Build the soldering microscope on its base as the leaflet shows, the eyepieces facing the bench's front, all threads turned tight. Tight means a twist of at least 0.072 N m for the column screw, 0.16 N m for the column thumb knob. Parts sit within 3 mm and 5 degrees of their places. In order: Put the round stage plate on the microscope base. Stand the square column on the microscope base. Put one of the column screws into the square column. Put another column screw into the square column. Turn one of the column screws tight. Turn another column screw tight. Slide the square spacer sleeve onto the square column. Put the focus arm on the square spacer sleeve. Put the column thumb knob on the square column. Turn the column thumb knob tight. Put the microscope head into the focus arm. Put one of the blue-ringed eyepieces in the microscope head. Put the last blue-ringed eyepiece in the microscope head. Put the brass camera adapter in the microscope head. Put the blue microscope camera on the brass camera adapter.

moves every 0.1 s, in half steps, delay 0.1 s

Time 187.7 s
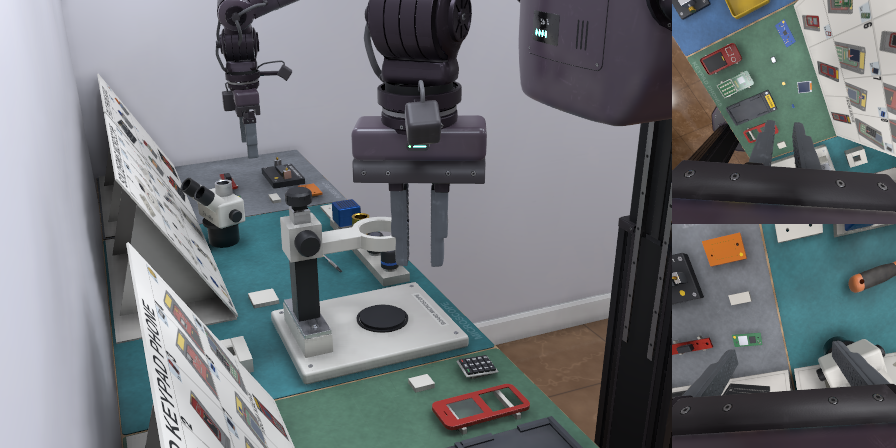C524 R449614610500600500527500404110e519520603 L518578398501600500401501515020e587493375

R475486410500470500500
R476488412500470500500
R477492414500470500500
R479498419498472501500
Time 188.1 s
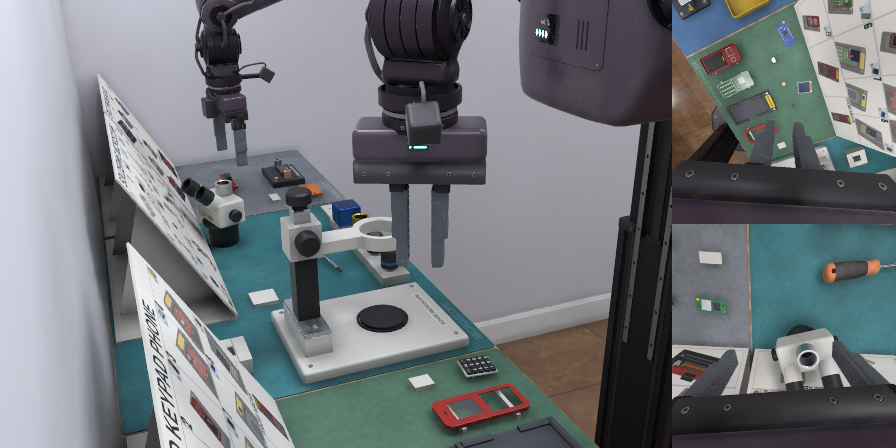C524 R442612591500600500549500413110e513518597 L518578398501600500401501515020e587493375

R488512446498482501500
R496524478500492500500
R499516494
R504504498
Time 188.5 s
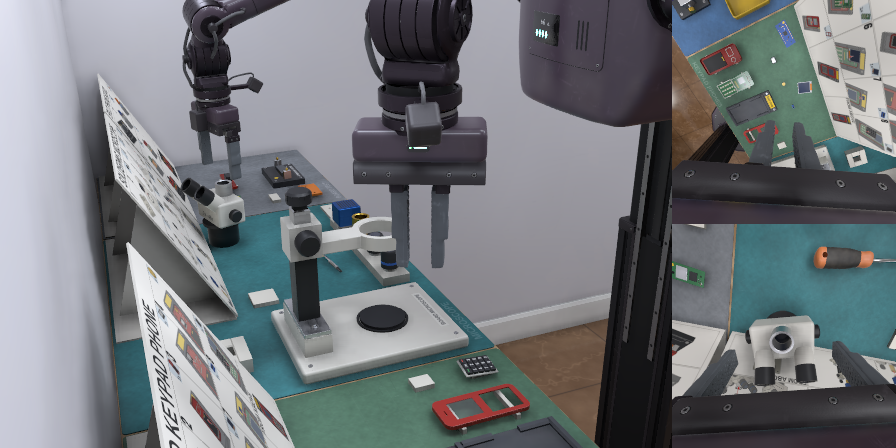C524 R439616581501600500559500419110e508519590 L518578398501600500401500515020e588493375

hold
hold
hold
R502498499
hold
